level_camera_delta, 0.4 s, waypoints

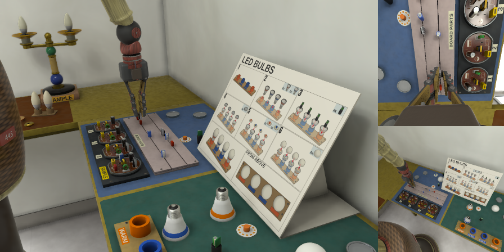R -205 436 1202, 1 100 0, -93 1 -37, 10. Base. Camera 1286, -2 39 92, 100 6 0

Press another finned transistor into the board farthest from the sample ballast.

R410500490500501501490 B500500500
